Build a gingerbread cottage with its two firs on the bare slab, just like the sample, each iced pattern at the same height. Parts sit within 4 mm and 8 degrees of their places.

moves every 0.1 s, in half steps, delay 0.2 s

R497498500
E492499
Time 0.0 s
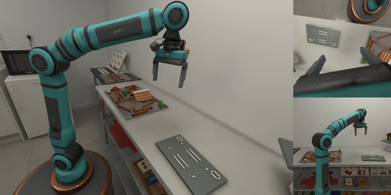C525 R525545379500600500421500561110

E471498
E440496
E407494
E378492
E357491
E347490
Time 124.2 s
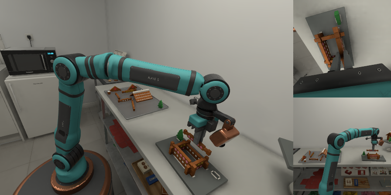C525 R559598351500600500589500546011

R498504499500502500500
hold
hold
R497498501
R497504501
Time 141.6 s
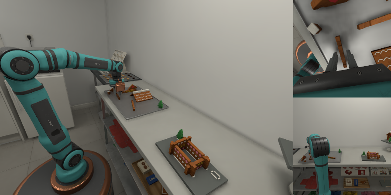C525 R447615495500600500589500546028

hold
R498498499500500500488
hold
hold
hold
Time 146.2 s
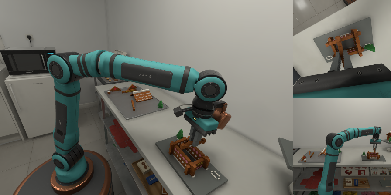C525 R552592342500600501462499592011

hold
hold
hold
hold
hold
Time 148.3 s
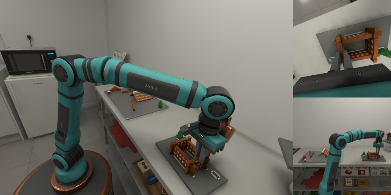C525 R556602336500600500454500589011

hold
R498500499500500500513
hold
hold
hold
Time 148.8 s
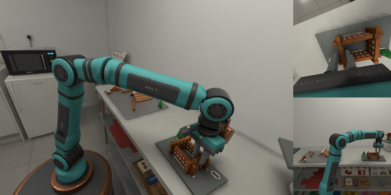C525 R556604337500600500454500589024

R495478502500498500500
R493448505500496500500
R482430527500488500500
R463432557500474500500
R444450590500464500504
R431472612500460500500
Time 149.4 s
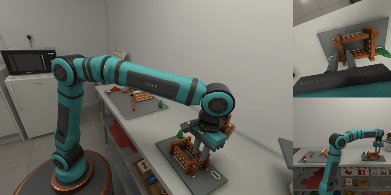C525 R555598338500600500452500588024

R422488621501462498500
R421498626501464498500
R420502627501466498500
R421504626501466501500
R422506627501466501500
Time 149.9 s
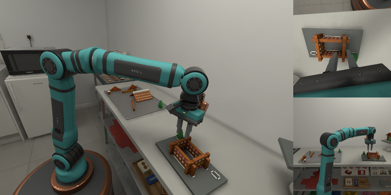C525 R542592359501600500431501572028

R421508626501466502500
R420510628500464500500
R419512628502464499500
R420512628503464501500
R421512626503466501500
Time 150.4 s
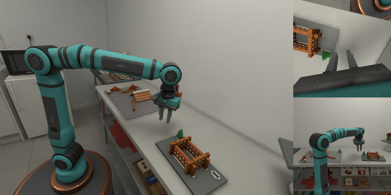C525 R526594385500600499415501553028

R422512627503466501500
R422512627502466499500
R420512628502464499500
R421512628501464502500
R422512628501466502500
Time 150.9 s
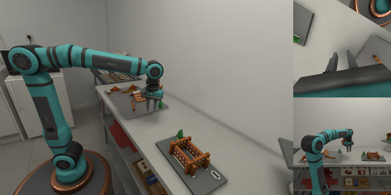C525 R511597412501600499405501530028

R422512628502466502500
R421512628502466500500
R421512627502464500500
R425520621502464500500
R433536608502462502500
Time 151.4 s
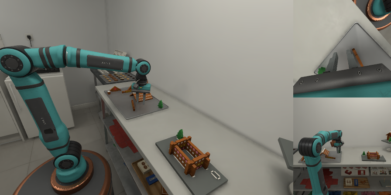C525 R495600438500600499400500506028

R450548584502466502500
R469552551502476502500
R484544524
hold
hold
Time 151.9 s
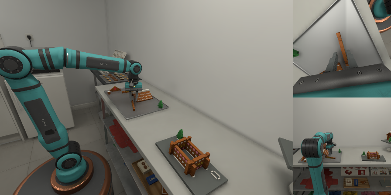C525 R483607458500600499402500481028

hold
hold
R500498500
hold
hold
R500500500
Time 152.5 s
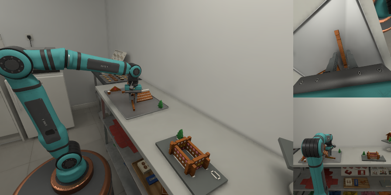C525 R482611459500600500402500480028

hold
hold
R500512498
R498526498
R498528498
R498522500
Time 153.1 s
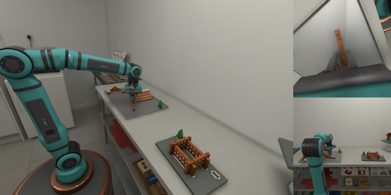C525 R482611460500600500402500480028

hold
hold
hold
R498498498500500498488
hold
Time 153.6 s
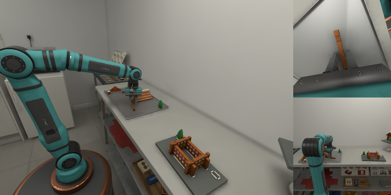C525 R482616460500600500402500480028

hold
hold
R500498500500500500484
hold
hold
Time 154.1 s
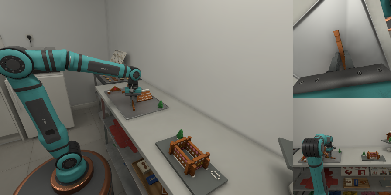C525 R482616459501600500402500480012

hold
R498492500
R498466498
R501436494
R513414468500496500500
R529412439500494500500
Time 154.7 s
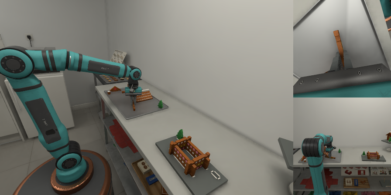C525 R483615460500600500402500480011

R547430406500492500500
R557452384500492500500
R564470371500492500500
R566478368498492500500
R568482367498492499500
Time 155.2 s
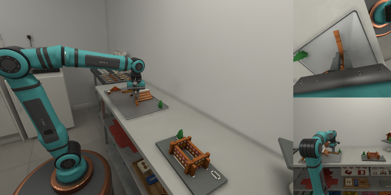C525 R489599447500600501403500476011

R568482365496492499500
R566482365498492499500
R566482363498492499500
R566482364498492499500
R568484364496492499500
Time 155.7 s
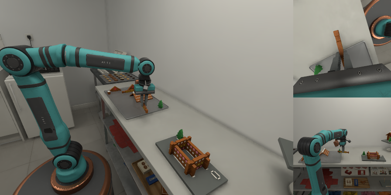C525 R503595420500600501405500470011

R567484366496492499500
R566484367498492499500
R566484367498492499500
R566486365498494499500
R568488366498492499500
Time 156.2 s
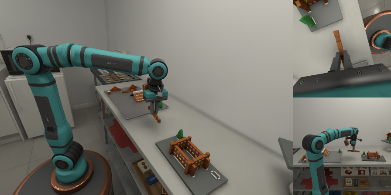C525 R517592393500600501407501464011

R567490365498492499500
R567494365498492499500
R567498366497492501500
R563508373497492501500
R557520385498492499500
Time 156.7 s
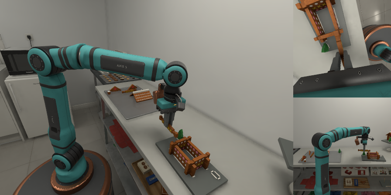C525 R531590366500600501409501459011

R540532415498494499500
R524536447498496499500
R511526474
R503514490498498499500
hold
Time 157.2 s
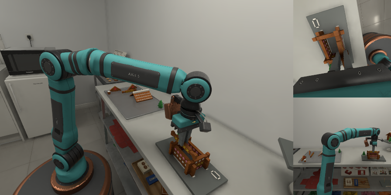C525 R542594345500600501411500455011

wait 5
R496498500
hold
hold
hold
R498506499
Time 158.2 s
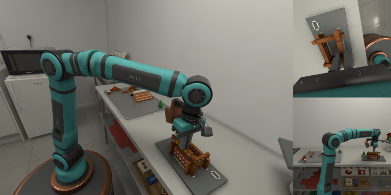C525 R542596344500600500411500454011

R496516498501500498500
R496524498
R496524500
R497516501
hold
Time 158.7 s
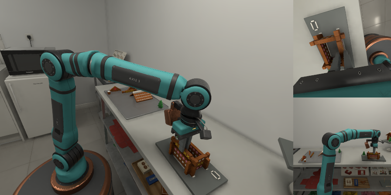C525 R542599343501600500411501454011

hold
hold
R498498499500500500513
hold
hold
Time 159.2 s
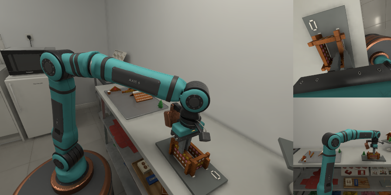C525 R542601344501600500411501454012

hold
R495482502
R493452505500502500500
R484434528500510500500
R470432563500522500500
R456450599500532500504
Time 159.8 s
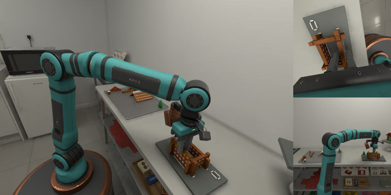C525 R542599344501600500411501454024

R447468621500534500500
R444484630500532500500
R442492633502530501500
R443496633502528501500
R441498634502528500500
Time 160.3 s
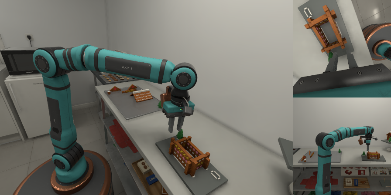C525 R534589362500600499404500472028

R440498635502528500500
R442498635502530500500
R442498634502530500500
R442498634502530500500
R442498634502528498500
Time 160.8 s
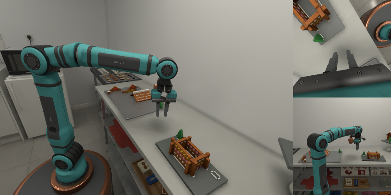C525 R523589390500600499400500492028

R442498635502528500500
R441498635502528500500
R442498636502528500500
R441500635502528500500
R440498634502528500500
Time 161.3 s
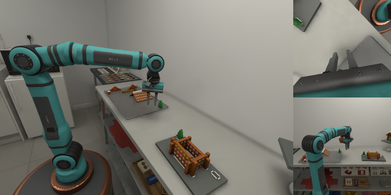C525 R512589418500600499401500513028

R441498634502530500500
R442500635502530499500
R443500635502530499500
R442500635503528501500
R443500635503528501500
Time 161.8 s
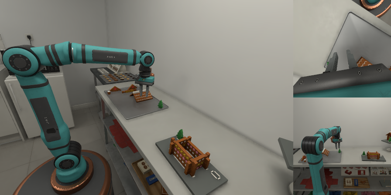C525 R500589445500600499406501534028

R443500636503528501500
R443502636502530499500
R443502637502530499500
R442502636503528501500
R442504636503528501500
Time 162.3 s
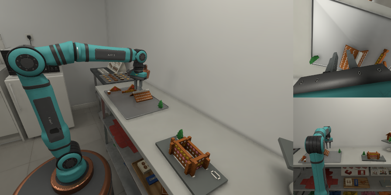C525 R489590473500600499415501552028

R442508634503528500500
R443510634503530500500
R443518633501530502500
R444524633501532501500
R449542621501532501500
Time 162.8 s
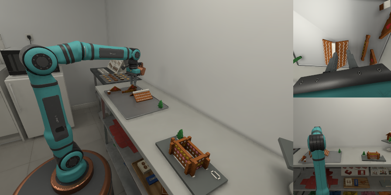C525 R477591500501600500427501568028

R458562602501530501500
R471572571503524500500
R483568540
R493550514
hold
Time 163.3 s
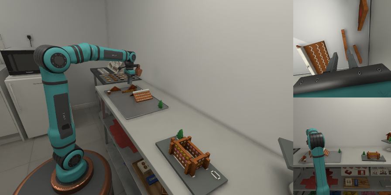C525 R468601524500600499443501582028

R498510499
R500502500500500500500
hold
hold
hold
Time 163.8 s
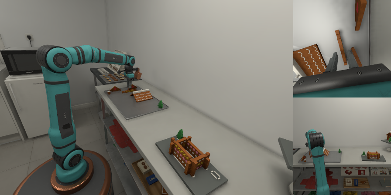C525 R467607526500600500446500584028

hold
R499498497
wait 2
R499526497
R499550497
R499554497
R499536497
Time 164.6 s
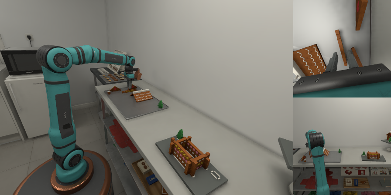C525 R467609526500600500446500584028

hold
hold
hold
R500498500500500500488
hold
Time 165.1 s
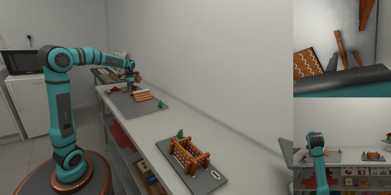C525 R467616525500600500446500584028

hold
hold
R499498497500500500484
hold
hold
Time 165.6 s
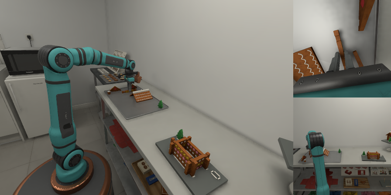C525 R467616526500600500446500584012

hold
R498492499
R498466499
R499434497500502500500
R505402484500508500500
R514386466500514500500
R532394435500524500500
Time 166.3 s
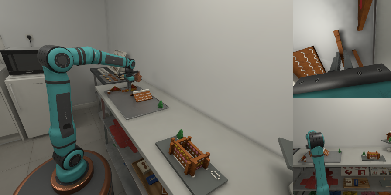C525 R467612526500600500446500584011

R547412407500532500500
R559438386500536500500
R564456375500536500500
R566470371500534500500
R565478368498534499500
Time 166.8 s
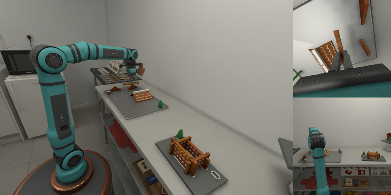C525 R474592512500600500461500592011

R566484368498534499500
R568490367498534499500
R568492367498532498500
R567494367498532498500
R567496366498532498500
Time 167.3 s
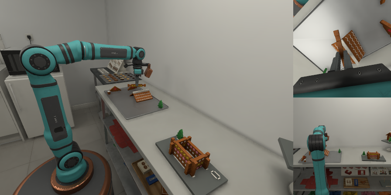C525 R488588486499600501484499599011

R567498366498534500500
R568500365498534500500
R568500366498534500500
R567502366498532498500
R567502366498532498500
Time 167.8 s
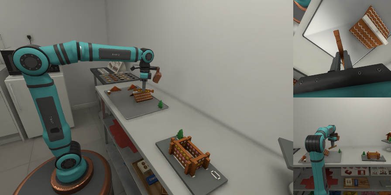C525 R502587459500600501508499600011

R568502366498534498500
R568500366498534498500
R567500365498534499500
R567500366497532499500
R567502367497532499500
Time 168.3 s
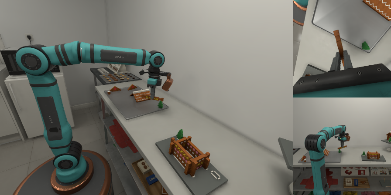C525 R516588432500600501532499595011

R568502367498534501500
R567502366498534501500
R567502366497534499500
R567502366497534499500
R567502368497532500500
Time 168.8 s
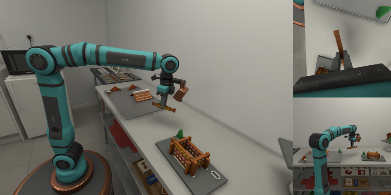C525 R530588405500600501553499585011

R567502368499532498500
R568502366499532498500
R567502367499534499500
R565506368499536501500
R561516377499538501500
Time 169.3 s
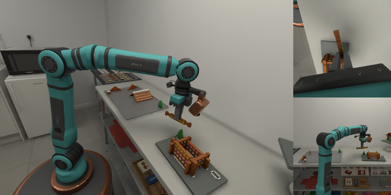C525 R544588378500600501571499570011

R556526391498538499500
R539536422498530499500
R524538451498520499500
R510528478
R502514492
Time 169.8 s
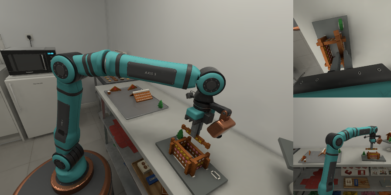C525 R557592354500600501587500549011

hold
hold
R498498499
hold
R498502499
R498512499
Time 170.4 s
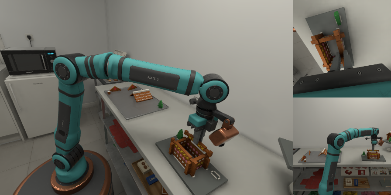C525 R558596352500600500589500546011

R498520499
R498524499
R496520498
hold
hold
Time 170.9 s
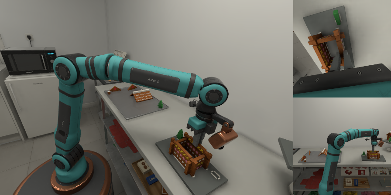C525 R558600352500600500589500546011

hold
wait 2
R497500501500500500513
hold
hold
R498496499
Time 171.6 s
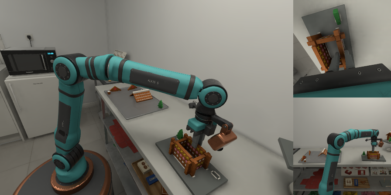C525 R558601351500600500589500546024

R497478501
R495450504500498500500
R490432528500492500500
R479434570500486500500
R471452609500480500504
